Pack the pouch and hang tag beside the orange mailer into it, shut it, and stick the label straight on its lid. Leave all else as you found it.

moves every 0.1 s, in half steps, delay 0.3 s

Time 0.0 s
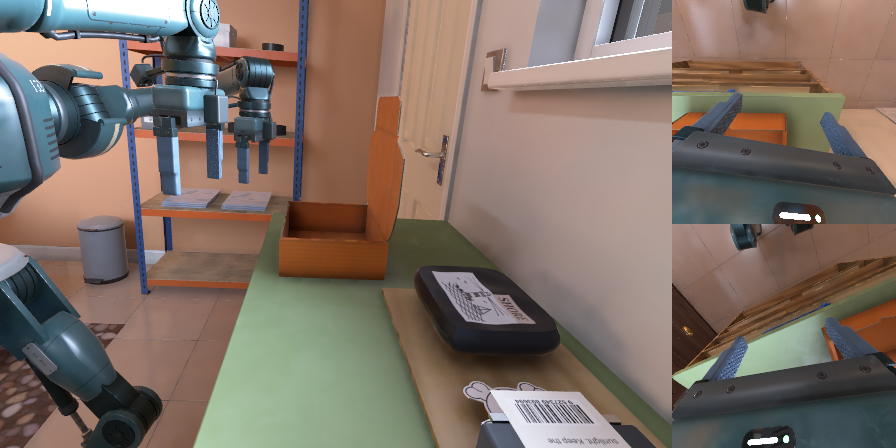C517 R451532385499600500516500599110e420487319 L457545466501600499516501599110e410502524

hold
R500496500 L500496500
R500484500e500484500 L500486500e500484500
R500470500e500468500 L500470500e500468500
R500456500e500458500 L500456500e500458500
R500448500e500454502 L500448500e500456498
R500450500e500454502 L500450500e500456498
R500458500e500458500 L500456500e500458500
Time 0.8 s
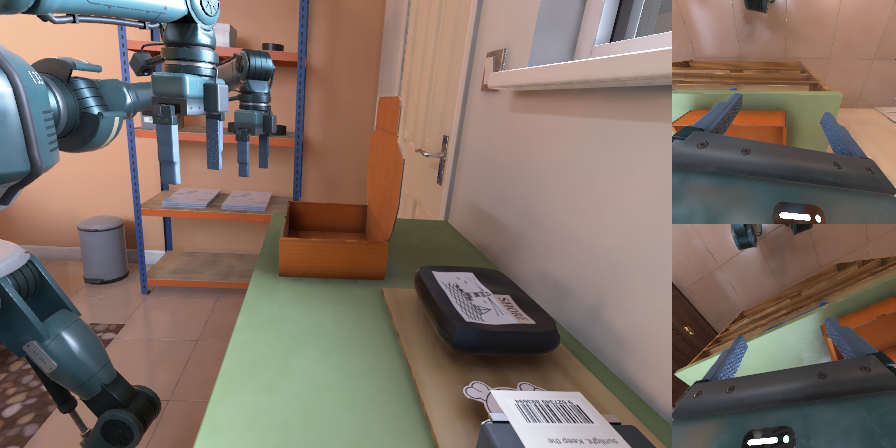C517 R451528385499600500516500599110e420484319 L457540466501600499516501599110e410499524

R500460500e500458500 L500458500e500458500
R500458500e500458500 L500458500e500458500
R500456500e500458500 L500458500e500458500
R500458500e500458500 L500458500e500458500
R500462500e500460500 L500460500e500458500
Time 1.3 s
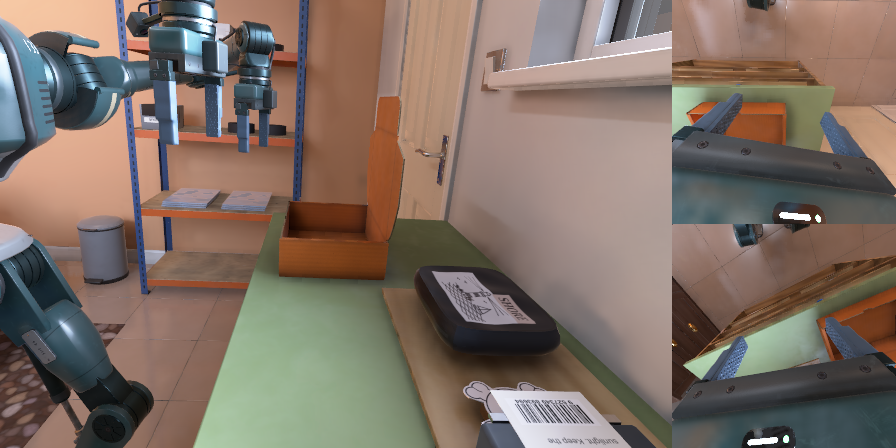C517 R452515385499600500516500599110e420472319 L457527466501600499516501599110e410488523

R500462500e500460500 L500462500e500460500
R500466500e500462498 L500466500e500462500
R500476500e502468498 L500476500e500466502
R500490500 L500490500
R500498500
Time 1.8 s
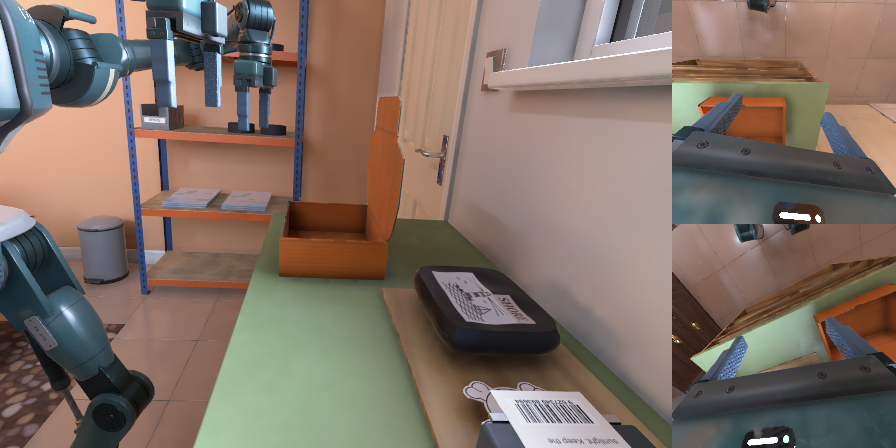C517 R452505385499600500516500599110e420461319 L457517466501600499516501599110e410477523

hold
hold
hold
B501501501
B505505507
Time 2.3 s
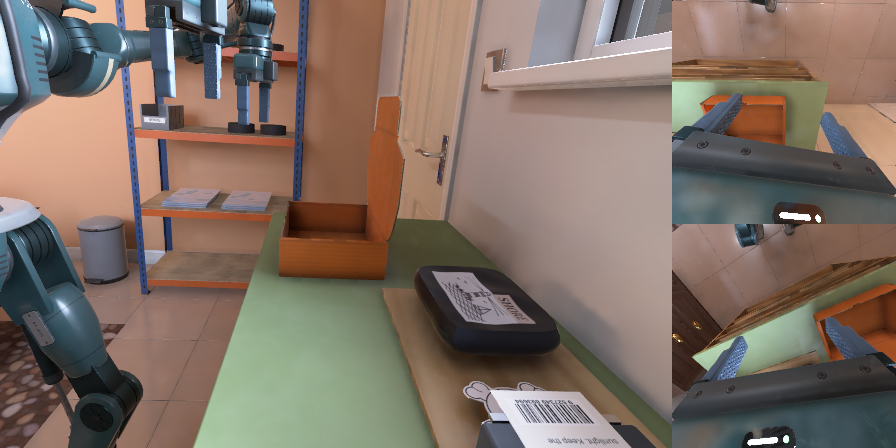C517 R451503385499600500516501599110e420458319 L457515466501600499516501599110e409472524

B512513518
B520521530
B527528540
B530532545
B531533545
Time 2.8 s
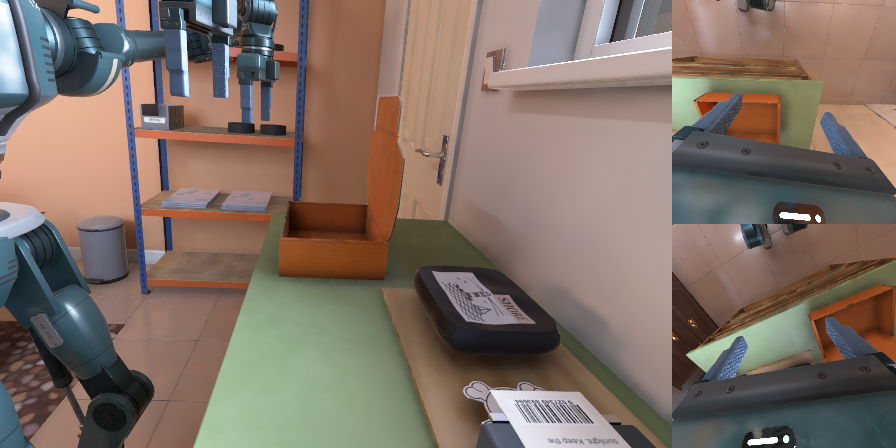C517 R455502391500600500513500599110e424457322 L459514472501600500513500599110e409472527

B528530542
B523525535
B516517525
B509508513
hold
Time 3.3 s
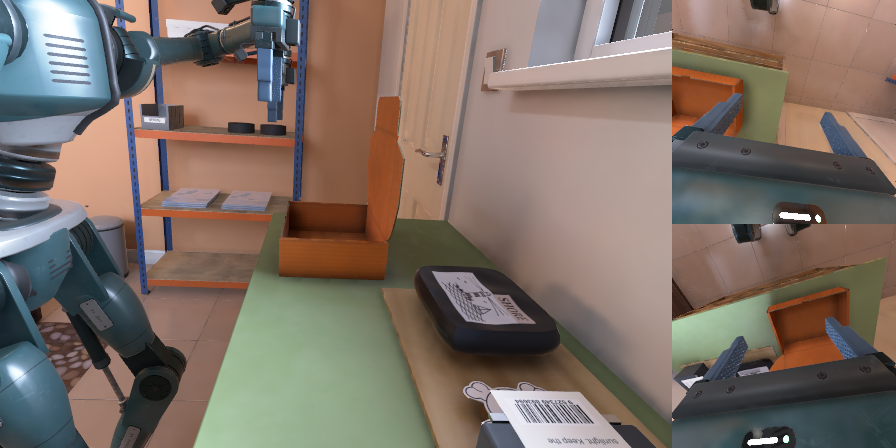C517 R474503423499600499497501600110e453457349 L464515503501600499497501600110e406472549

hold
hold
hold
hold
hold
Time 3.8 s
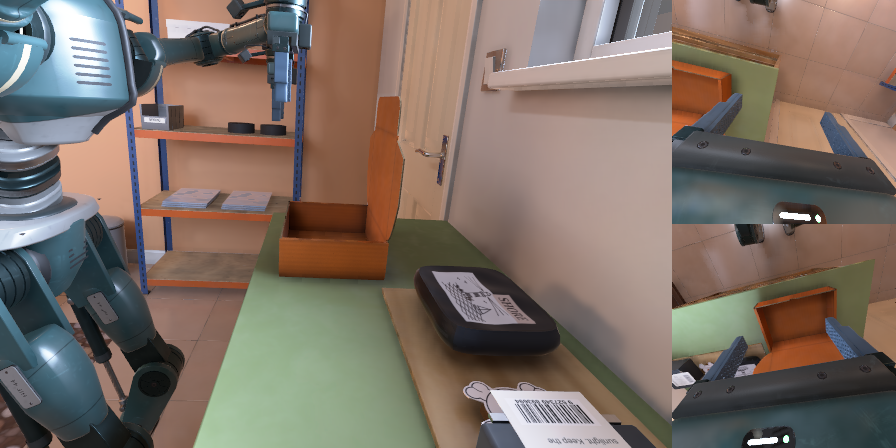C517 R476502429499600500493500600110e460457358 L464515509501600499494501600110e405472555

hold
hold
R503504497509508506475 L513498495496512501460
R506510493520518511500 L531496488491528504460
R511516486533530519500 L554494477485548505460
R514520483543540526500 L572492471481562504460
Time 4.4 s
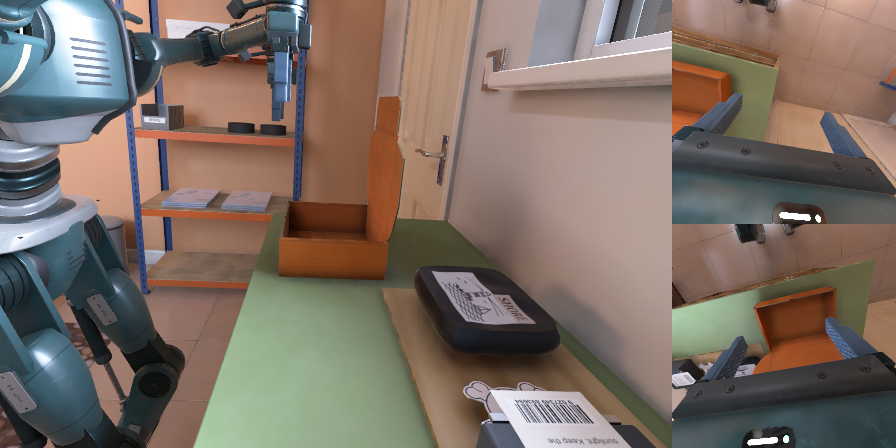C517 R476502429499600500494500600110e460457357 L464515509501600499494501600110e405472555

R517522479548550531500 L585490465476570499460
R517522477550554535500 L592488463471576494460
R519522478549556537500 L596488464470576487460e569496456
R521520478549556539500 L598488464469576481467
R524520477546556541500e456562423 L600486463469574473500
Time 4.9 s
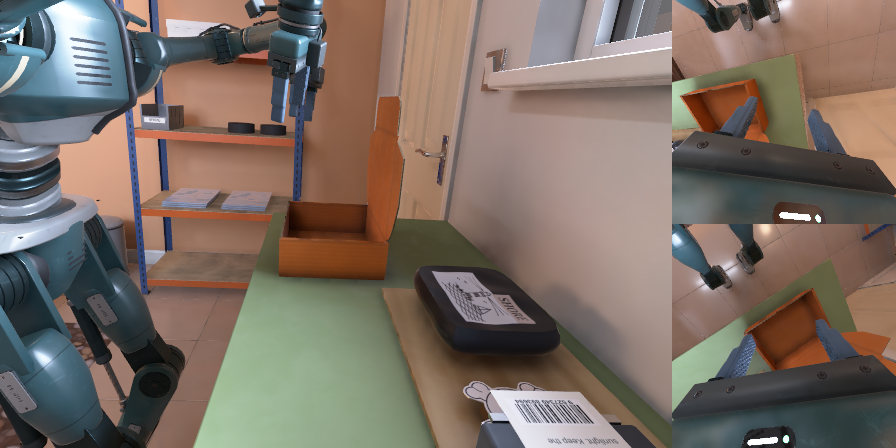C517 R480507425485592537531469590085e459469340 L481512502494598483543518589067e418471549

R526518473544556542500e450556430 L600486463470570467500
R527518471542556544500e445550435 L596488464474564461500
R527520471540558543500 L589488466478558460500
R529520470539558545500 L571490475483544466500
R530522466539558547500 L549494484490530473500
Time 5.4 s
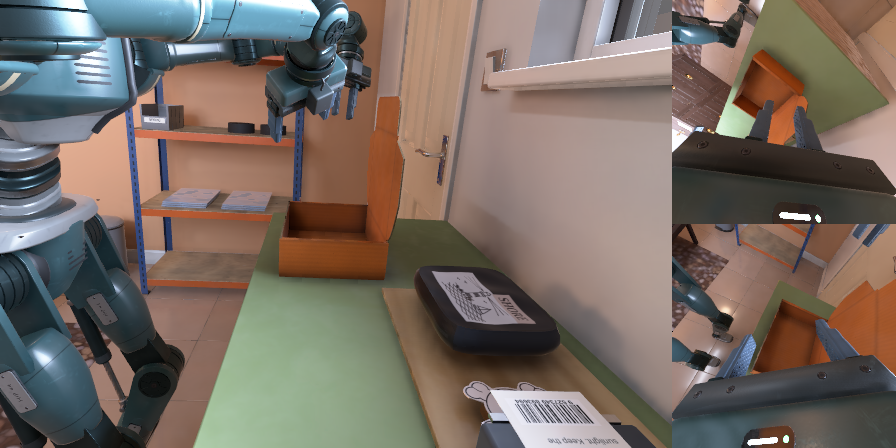C517 R486513419488561578581460543085e449487318 L507509492496592460591520536030e436472535

R532522464537558547500 L526496493495516485500
R535524463537558547500
R536526459537556547500
R536528457537556547500
R538530455537558547500
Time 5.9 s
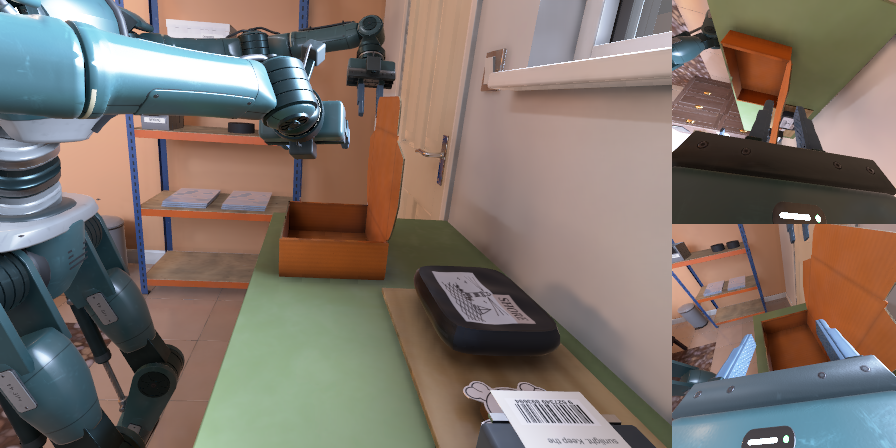C517 R493518410517530594599495484085e434497306 L521507486503587450600500506030e446474524

R537532451536558549500
R538534449539558547500
R538534447539558545500
R536538448539558545500
R537538445540558543500
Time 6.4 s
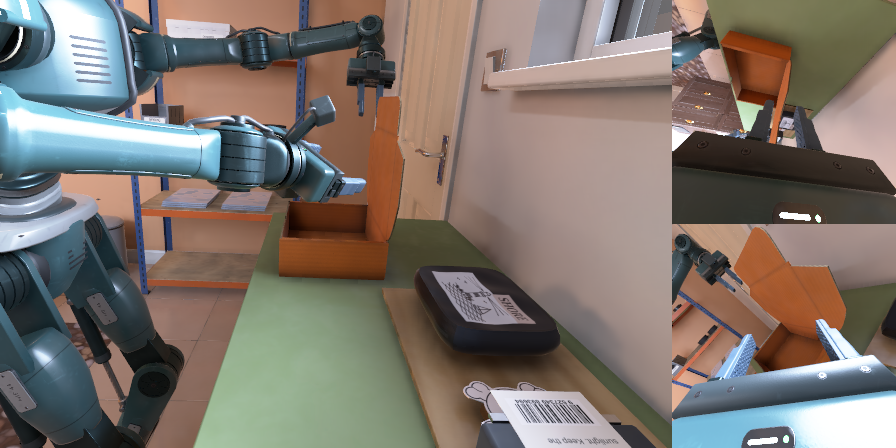C517 R503526398555515582570547445085e422505301 L521507487503587450600500506030e446474524

R535538444540558542500
R535540442540560542500
R533540444540560540500
R531542443541562536500
R528540447540560533500
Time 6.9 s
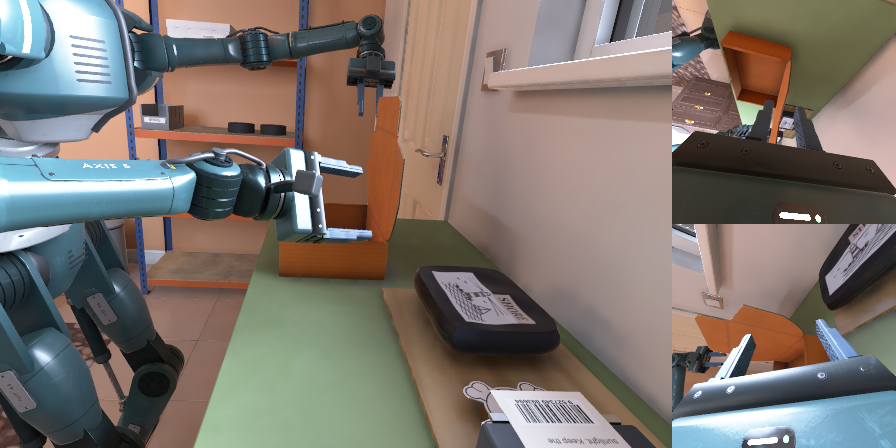C517 R513536384584518550512585448085e415517302 L521507487503587450600500506030e446474524

R523536452536554530500
R518528463528542522500
R512520474519530514500
R505510485508516508500
R501504494503506503500
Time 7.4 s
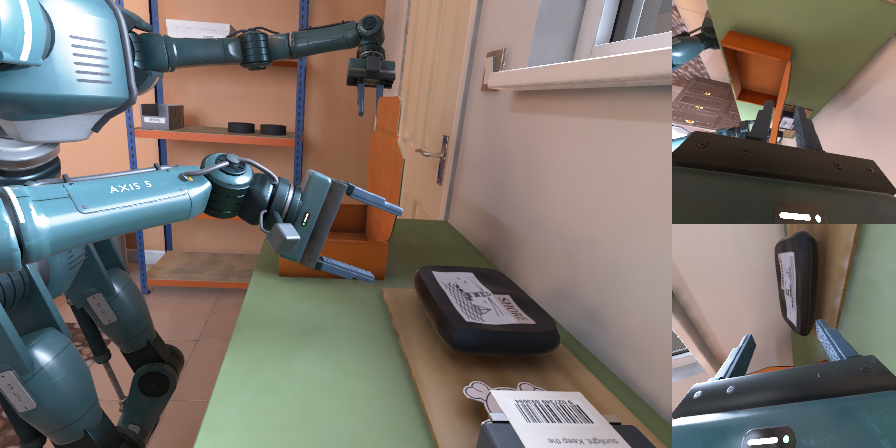C517 R520546370593535513466593488085e416528309 L521507487503587450600500506030e446474524

hold
hold
R508508502499500496500
R516518501500500490500
R529532500500500482500
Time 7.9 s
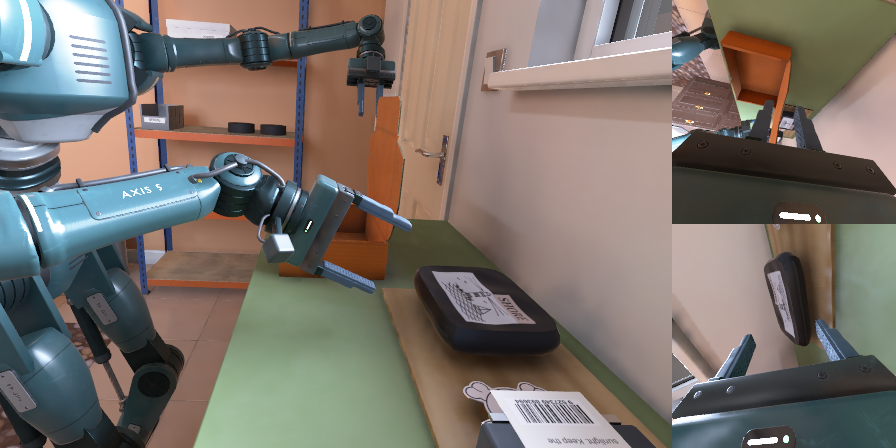C517 R521548367592539506461592498085e417531312 L521507487503587450600500506030e446474524

R537538500501500478500
R540538503501500478500
R544528504500500482500
R544518504501500488500
R544508504502500492500
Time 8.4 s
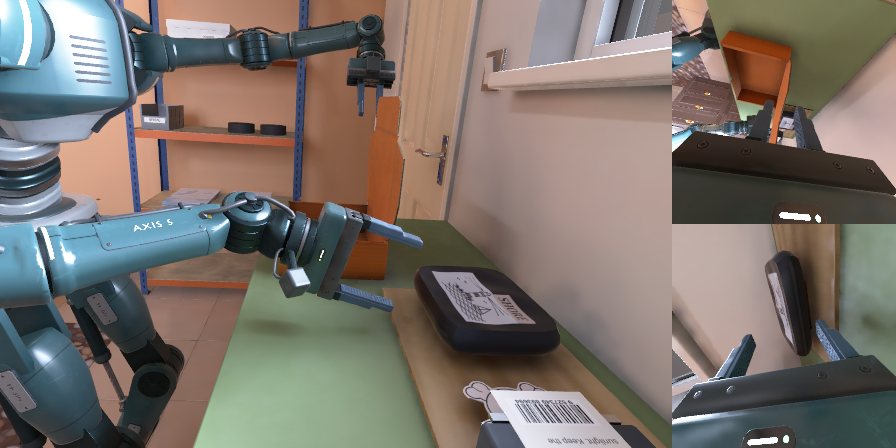C517 R528555367596526506474596498085e415538318 L521507487503587450600500506030e446474524

R542504503
R538502502498500498500
R530500503
R520500502
R510500500
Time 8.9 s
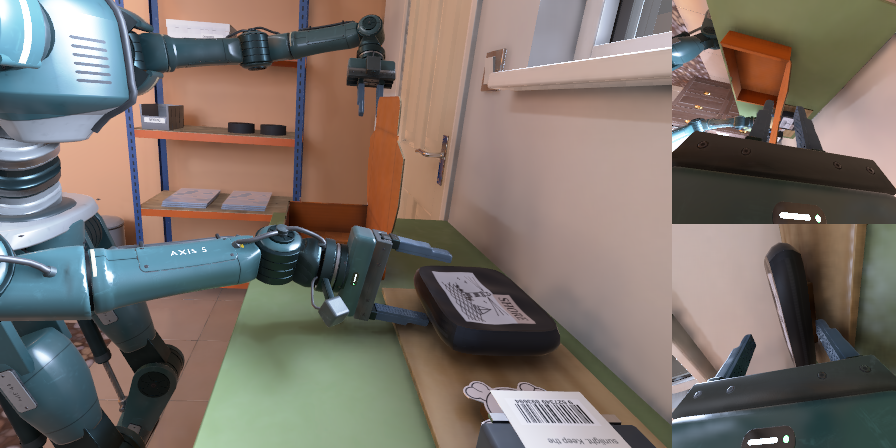C517 R539558368598518506482598499085e419544328 L521507487503587450600500506030e446474524

hold
R500500502
hold
R500500500500500500460
R500502500502498500460
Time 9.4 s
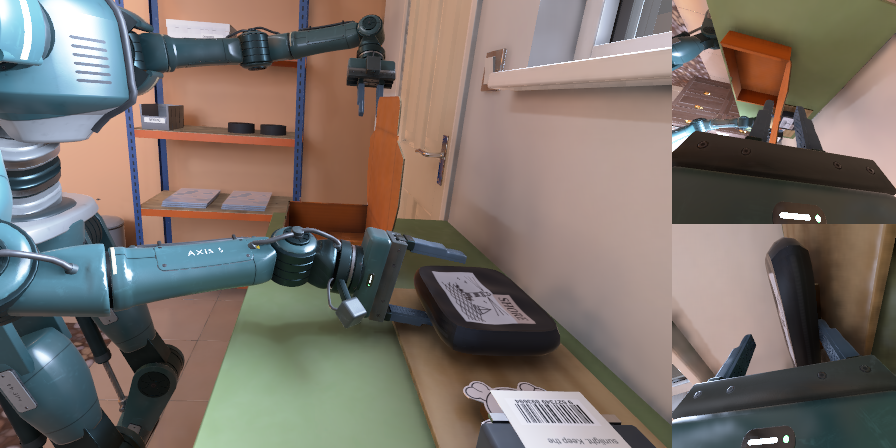C517 R543558368598517506483598498085e423544330 L521507487503587450600500506030e446474524

R500504500502498500460
R500504500502500498460
R500502500500500498460
R500502500500500498460
R500500498500500498460
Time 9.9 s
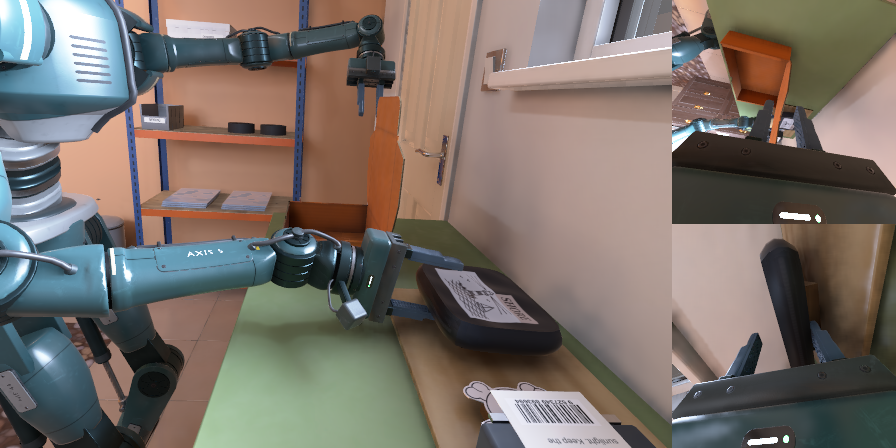C517 R543559368598517507483598499061e423544330 L521507487503587450600500506030e446474524

R500502500500500498461
hold
hold
hold
R492492498
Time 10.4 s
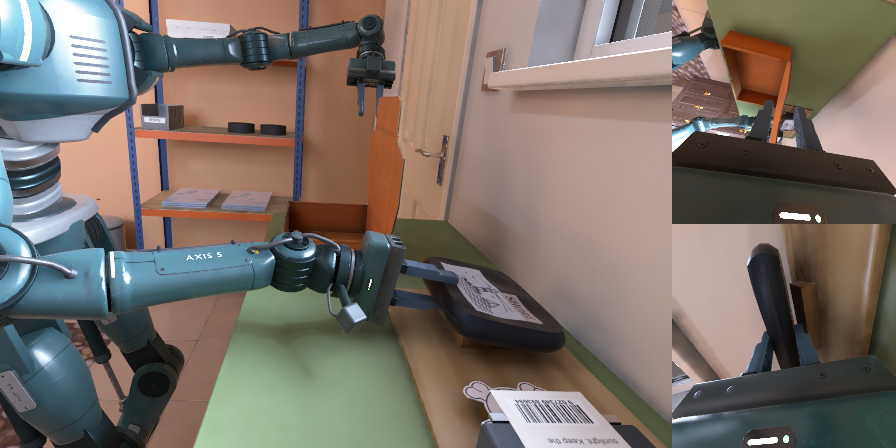C517 R543559369599516507484599499028e422545332 L521507487503587450600500506030e446474524

R482484496
R466476495500502500500
R452470494
R433466489498502502500
R418466484
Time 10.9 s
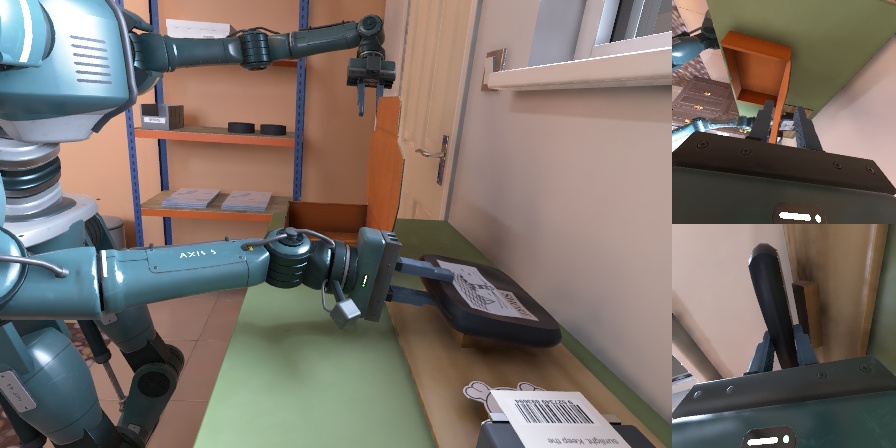C517 R541557368599516507484599499027e421545330 L521507487503587450600500506030e446474524

R404468481500500502500
R396470481502500502500
R395472483501502504500
R398472490
R406472508499502504500
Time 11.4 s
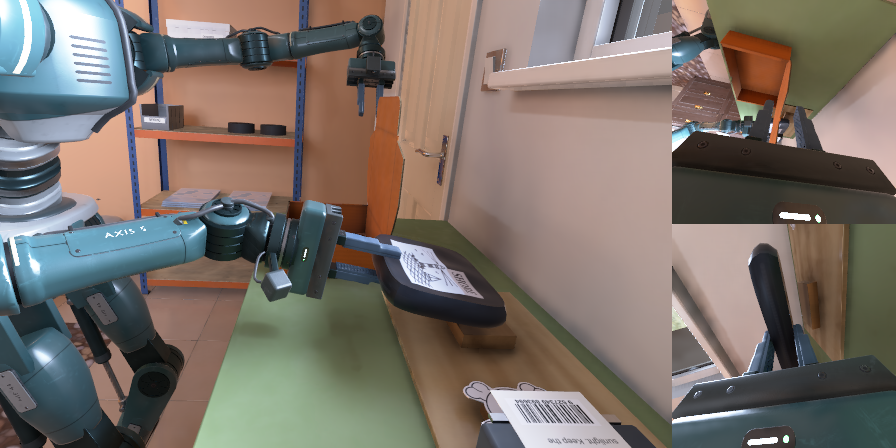C517 R520549365598518506482598499027e408540317 L521507487503587450600500506030e446474524

R420474530499502504500
R440478560501500506500
R457484585501500506500
R471488602501500506500e538576578
R482490611499500506500
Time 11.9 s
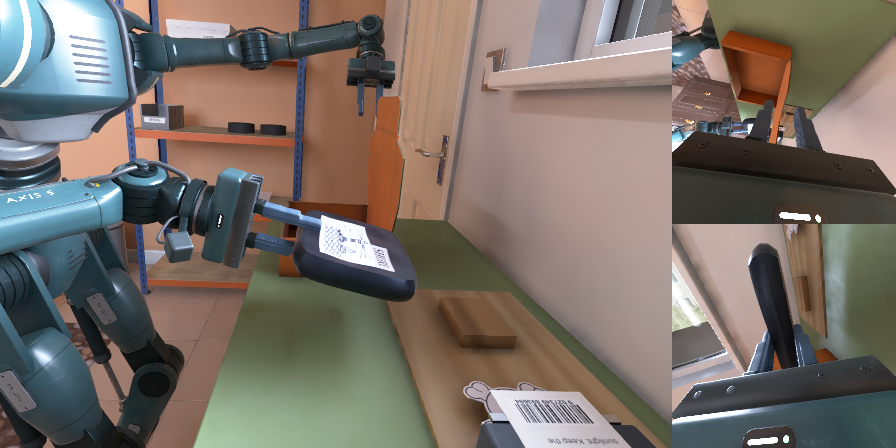C517 R495542368597522504478597499027e394533307 L521507487503587450600500506030e446474524

R491492615499500506500
R495494616501498506500
R495496616501498506500
R493496615501498506500
R496496612500500508500
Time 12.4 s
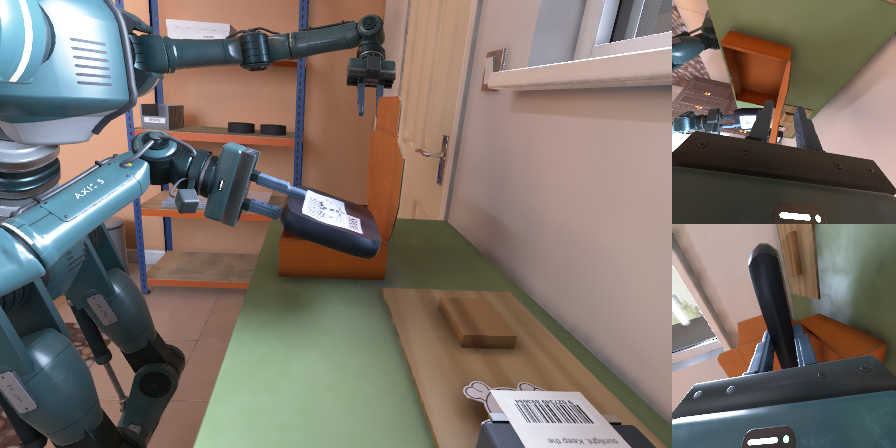C517 R490540395596528504472596499027e403551329 L521507487503587450600500506030e446475524

R497496606500500508500
R500500594500498510500e531498593
R501502580500498510500
R504502558500500508500
R502502537501500506500
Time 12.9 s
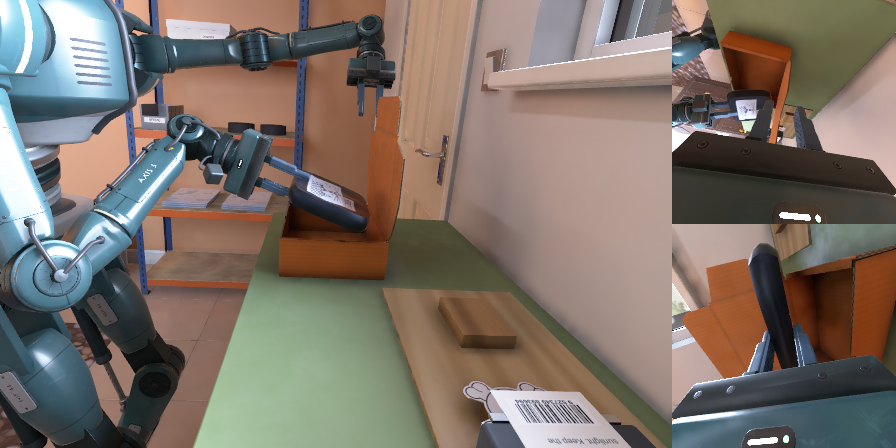C517 R489539424594535504465594499027e413559360 L521507487503587450600500506030e446474524

R502502519
hold
R500500500
hold
hold
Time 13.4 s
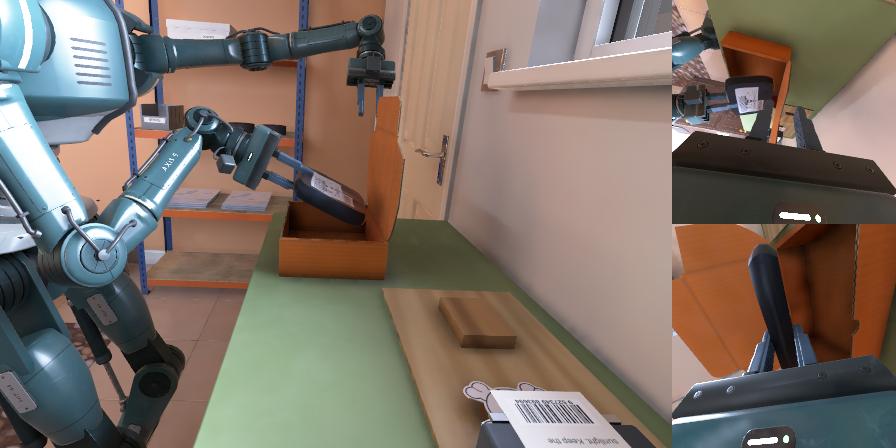C517 R490540436591541504460591498027e417557374 L521507487503587450600500506030e446474524

hold
R506510501498500508500
R513520505499500516500
R523530509497500524500
R526538510497500530500
R525536509497498530500
R519532506498498526500
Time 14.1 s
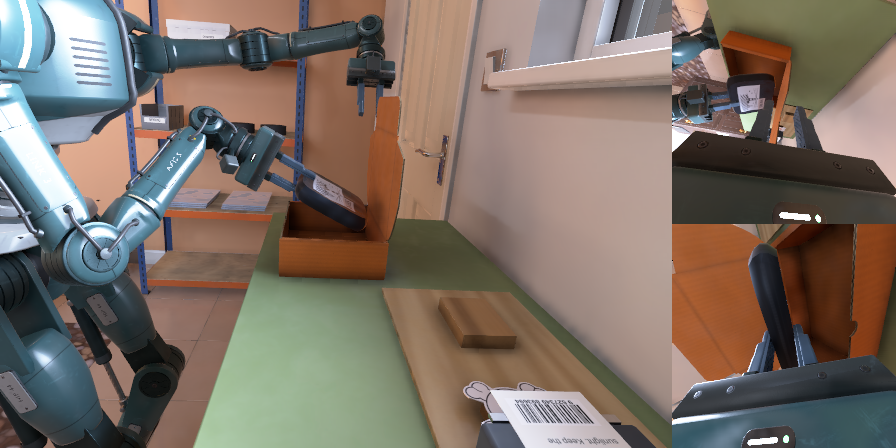C517 R491542436589545504455589498027e418557376 L521507487503587450600500506030e446475524

R514524503500500518500
R508516502499500512500
hold
hold
hold
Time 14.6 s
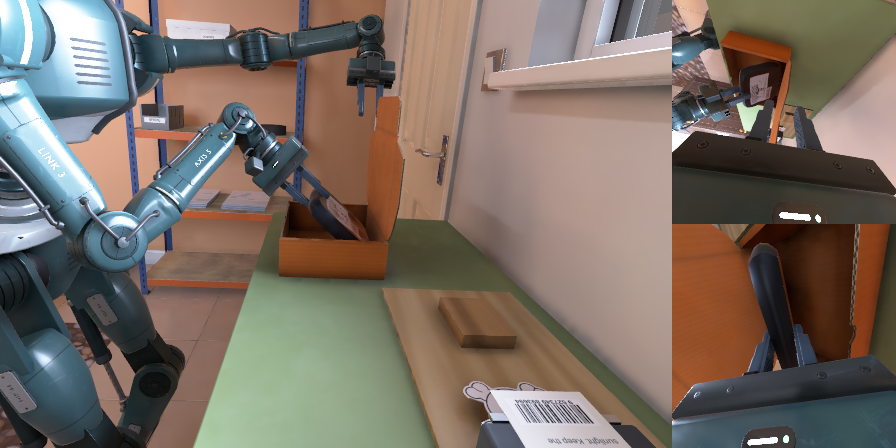C517 R497550438576565504435576496027e421554382 L521507487503587450600500506030e446475524

R502498500500500502540
R504498501501500504540
R506496501500500508540
R506496501500500510540
R508500500499500514540
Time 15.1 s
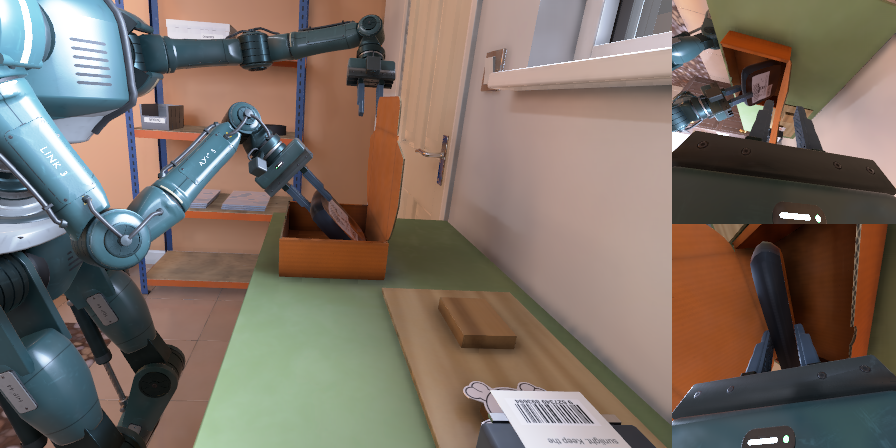C517 R498551438573568503432573496035e422554383 L521507487503587450600500506030e446475524

R508510500500500520540
R510516502499500524540
R510522502499500524535
R508524502498500526500
R506528499498500528500
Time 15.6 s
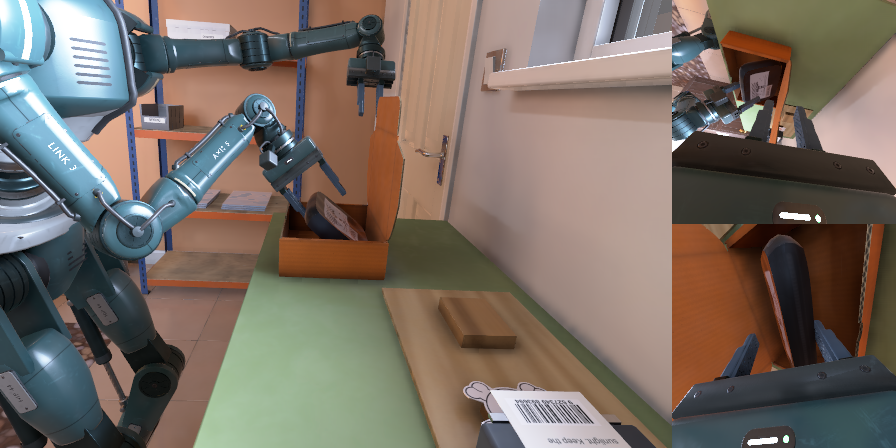C517 R500552438564577503423564496080e425551387 L521507487503587450600500506030e446475524

R504530501498500528500e527480508
R500532500498500528500e533478497
R500530498498500528500e535476491
R498528500500500529500e532476493
R496524499498500526500e530478492
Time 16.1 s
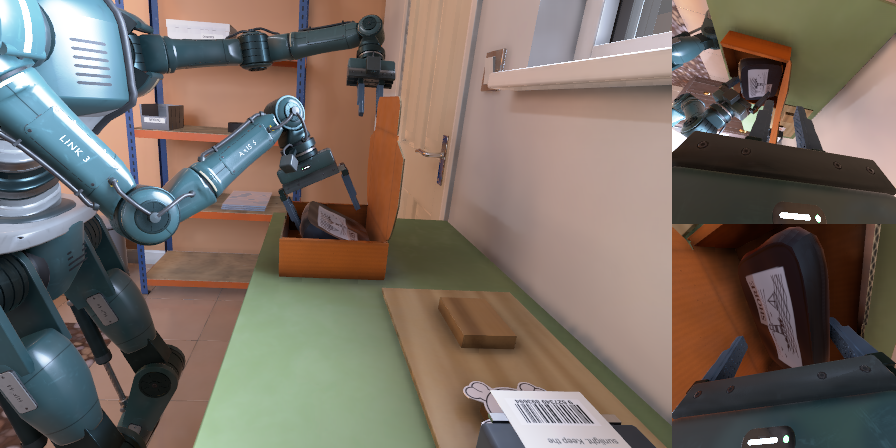C517 R501559439543590502410543495110e431546391 L521507487503587450600500506030e446475524

R494516499499500522500e528478492
R492502500498500518500e524480495
R490486500499500514500e521480496
R490464498500500508500e526478491
R491446494e533474481
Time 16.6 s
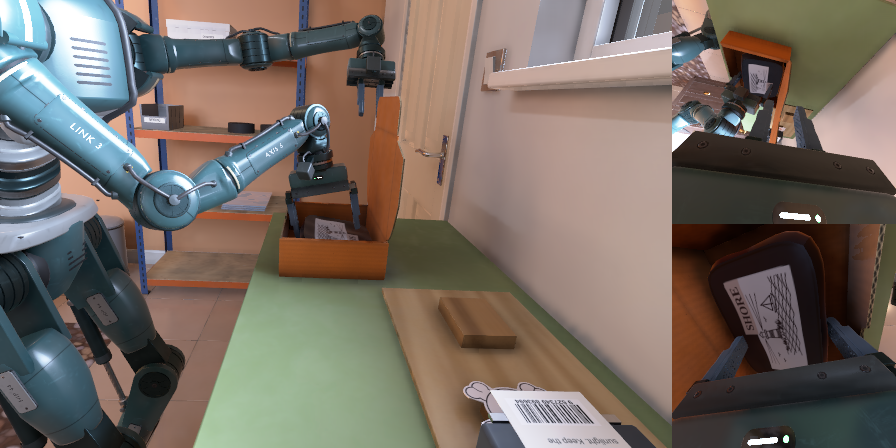C517 R501565438520598501402520495110e439540389 L521507487503587450600500506030e446474524

R493438484500500498500e536474467
R497438469500500492500e536476448
R501450441501500486500e527488422
R505464411500500480500e514500397
R510474390502500474500e507494364
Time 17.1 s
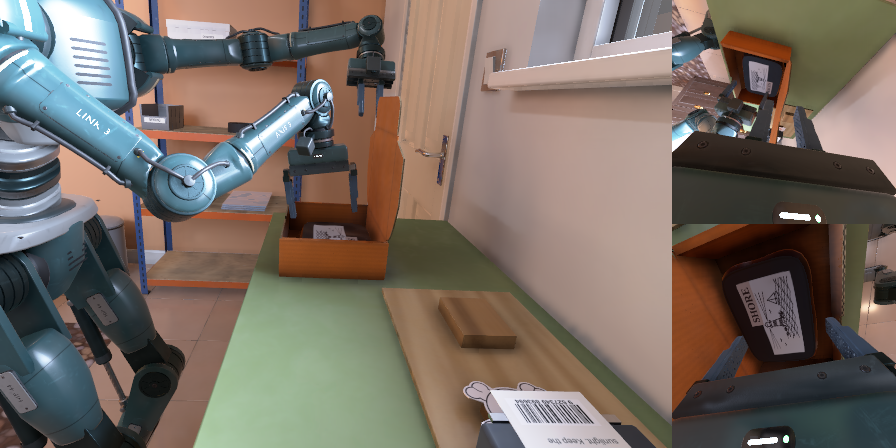C517 R498553436517599501402517495110e446534385 L521507487503587450600500506030e446475524

R512480378502500472500e501476338
R514484372502502472500e491458328
R516488370502502472500e469464344
R522492372500504471500e447478368
R528500373498508471500
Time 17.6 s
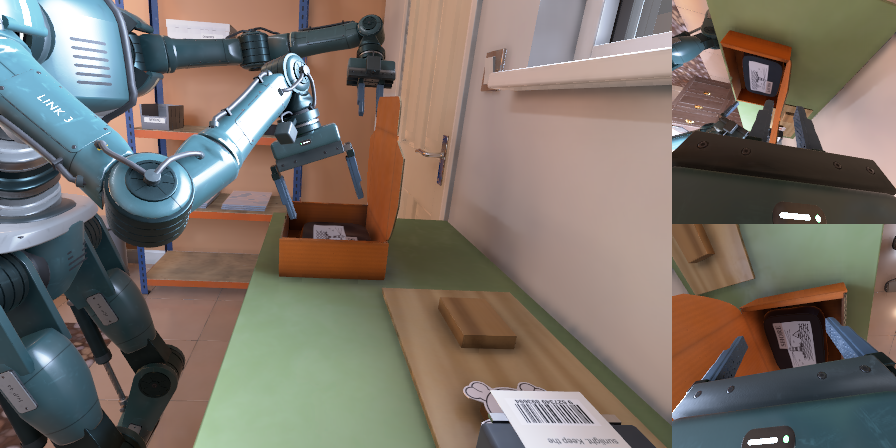C517 R500545410538592502408538496110e450531354 L521507487503587450600500506030e446474524

R534506372498510471500
R538512373498512473500e420494415
R540512374498514473500
R542514374498514471500
R542512372498514471500
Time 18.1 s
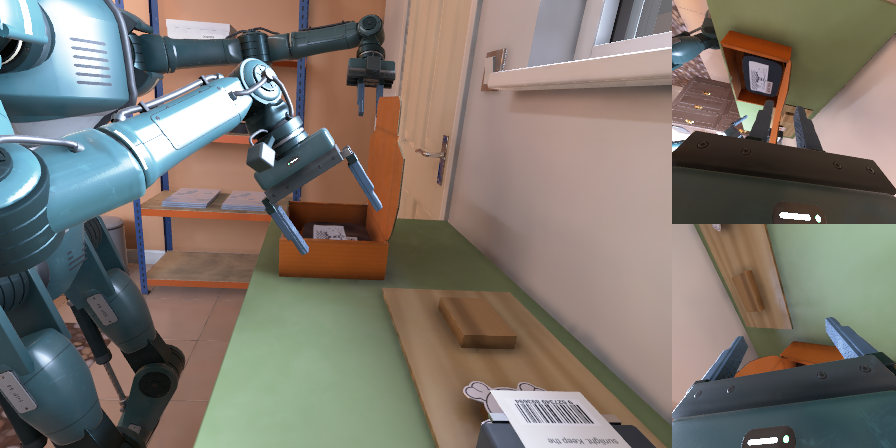C517 R506544376561579499421561501110e436524320 L521507487503587450600500506030e446474524

R540512374498514471500
R536512381498512473500
R532512390497510475500
R525508413498510481500
R519504441499508487500
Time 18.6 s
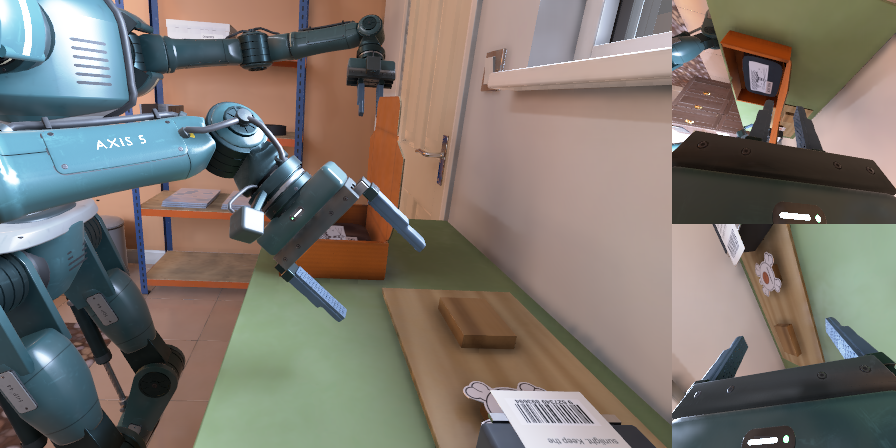C517 R516547343578561489440579508110e417519303 L521507487503587450600500506030e446475524

R511502470500504492500
hold
hold
hold
R505504505498500500460
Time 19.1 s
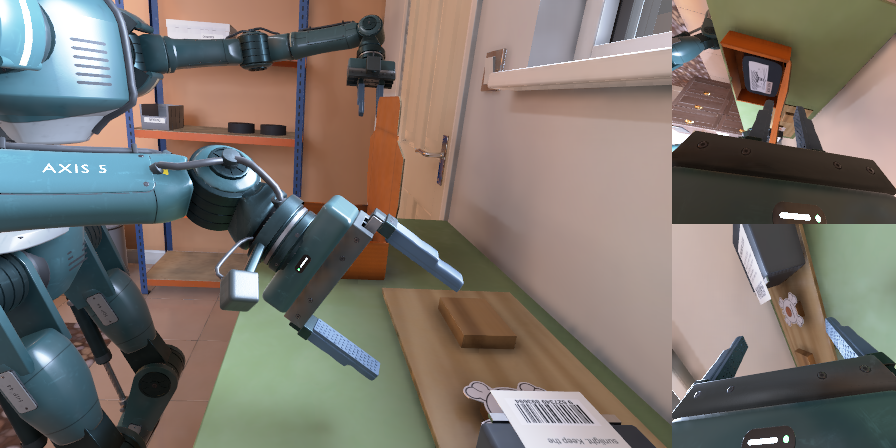C517 R521549326585550483451587510110e410516299 L521507487503587450600500506030e446474524

R510508508498502498460
R515514514499504494460
R520516519498504491460
R526520520496504489500
R528520522497506487500
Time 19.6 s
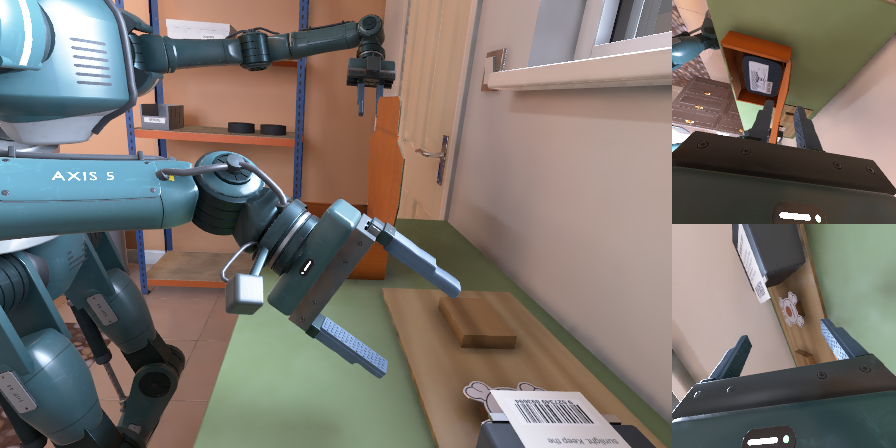C517 R523550327585549482452587510093e410517300 L521507487503587450600500506030e446474524

R528522522497506487500
R528522521496506489500
R529522517498504489500
R528522514498504489500
R527522506498502491500
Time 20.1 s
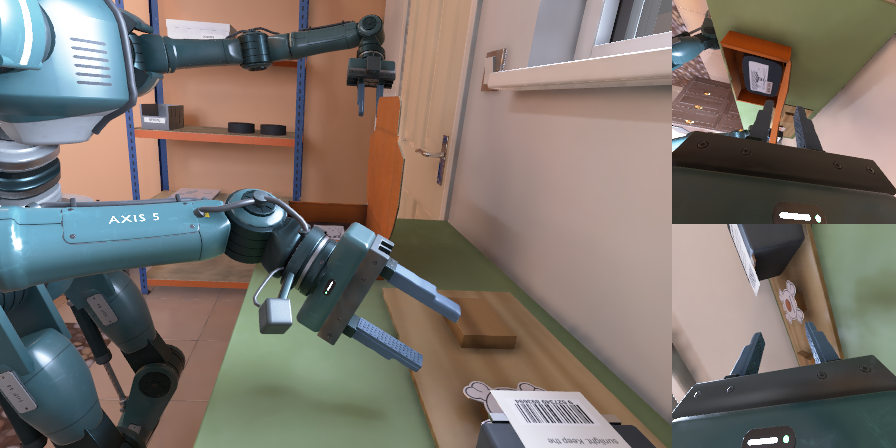C517 R530555333589539476462592509058e415529309 L521507487503587450600500506030e446474524

R527520500498502491500
R528516494497500493500
R528512494497500495500
R526506493
R524504495500500498500
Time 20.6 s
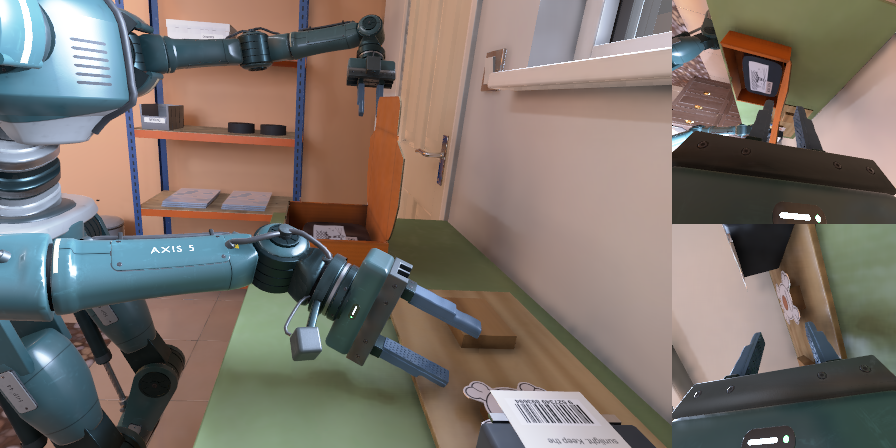C517 R537561334591531473470595509058e419536317 L521507487503587450600500506030e446474524

R517500496
R513500497
hold
hold
hold
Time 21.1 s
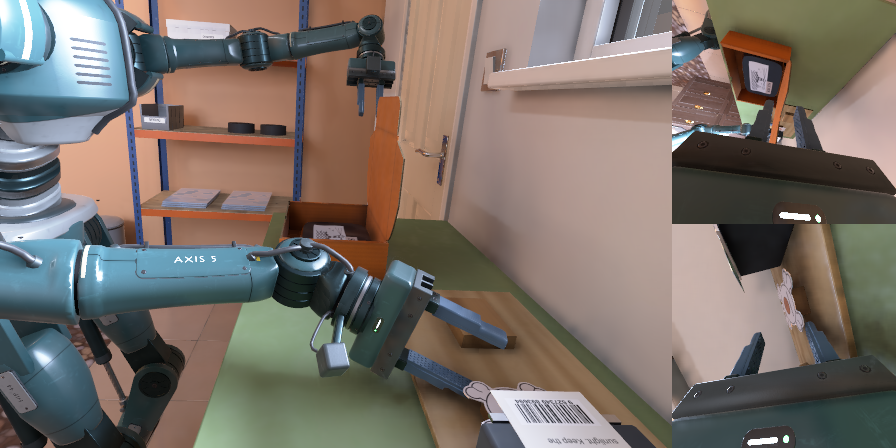C517 R543562333592529473472596508058e423538321 L521507487503587450600500506030e446474524

R500498498499500496460
R500496498498500491460
R500492500497502487460
R500488500495502485460
R502490500496500489464
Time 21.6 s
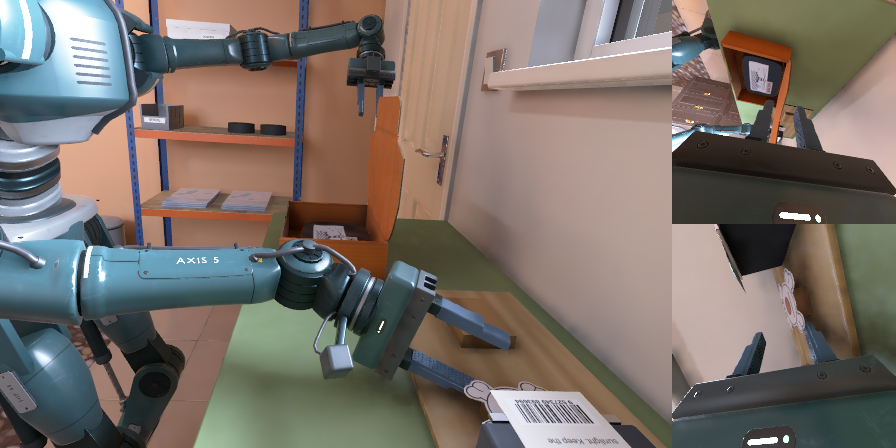C517 R544562332592527473474596507050e423538322 L521507487503587450600500506030e446474524

hold
hold
hold
R491492502
R482482506
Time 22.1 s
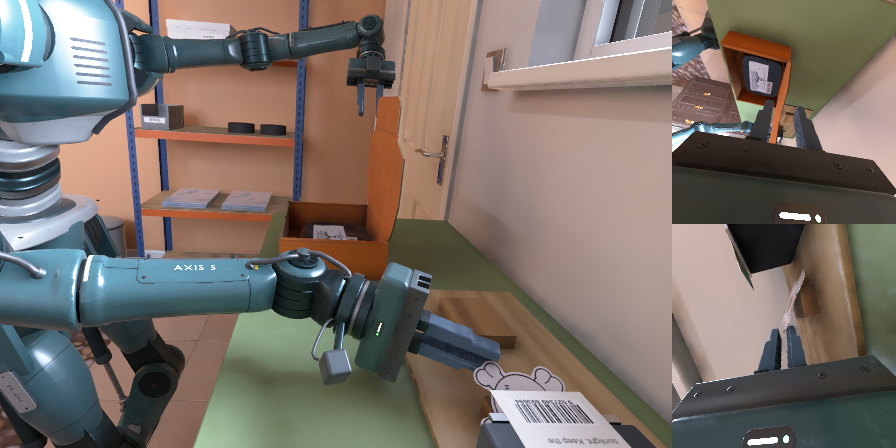C517 R544560332594519472482598505005e422540324 L521507487503587450600500506030e446474524

R468472514500498500500
R458464526502494502500
R441466544502490502500
R427470564501484504500
R415476582501480504500
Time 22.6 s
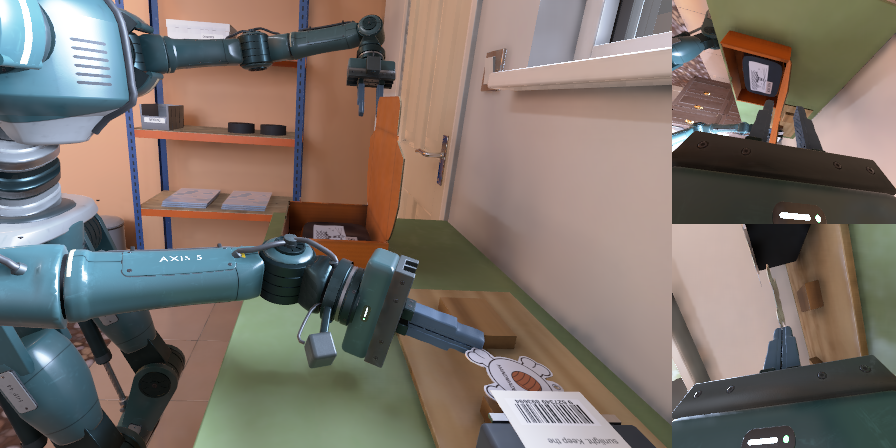C517 R539556335594519473482598505000e419540321 L521507487503587450600500506030e446474524

R409476589501478506500
R406480594501476506500e469484475
R407482596501476506500e475488482
R417486600501480506500e486504499
R428486603501482506500
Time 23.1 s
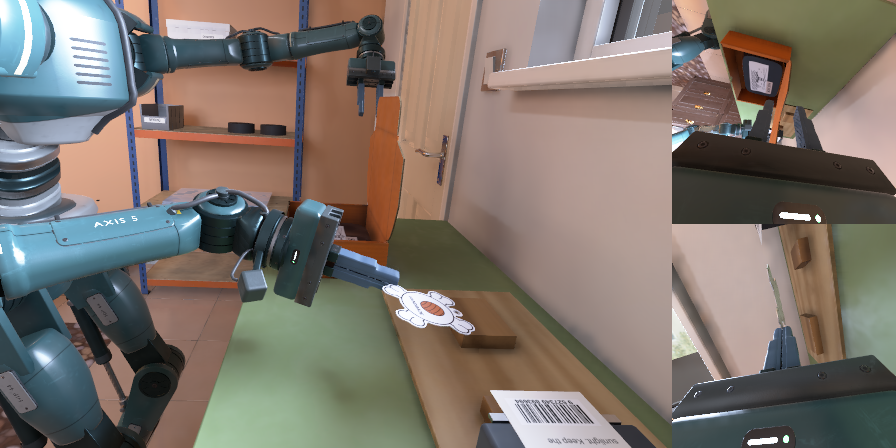C517 R518548354597524489476597502000e409536313 L521507487503587450600500506030e446475524

R447490611501488506500
R466494617501492506500
R479496622501496506500
R488498622501498506500
R489498625499500506500
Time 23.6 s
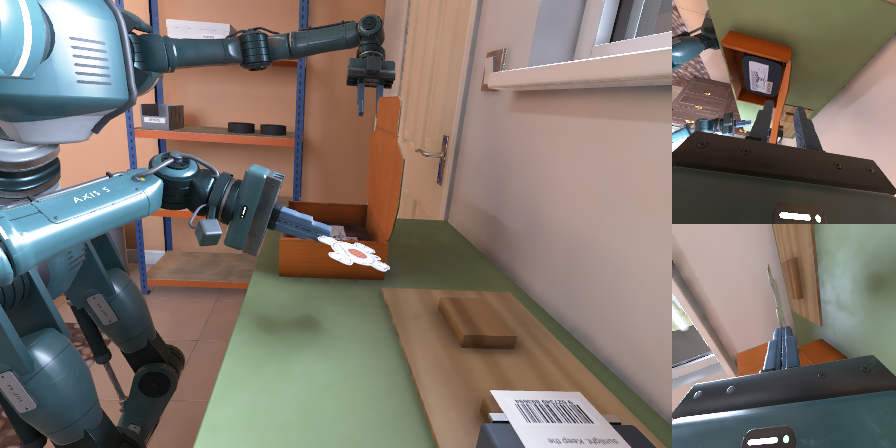C517 R500545382596529504471596499000e407539315 L521507487503587450600500506030e446474524

R489498625499500506500
R490500621501500506500e538522617
R493504615501498506500
R496510602500498508500
R499516588500500508500
